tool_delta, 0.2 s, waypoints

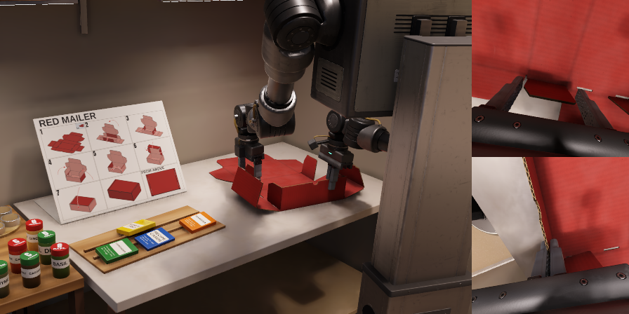R 327 682 1666, -7 100 -3, -48 -1 88, 3. L 79 697 1751, 8 100 4, 48 0 -88, 88. Base. Camera 741, 2 34 94, 100 -5 0

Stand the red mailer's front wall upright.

R499500507500500500497 L501499500500500500470 B500500500
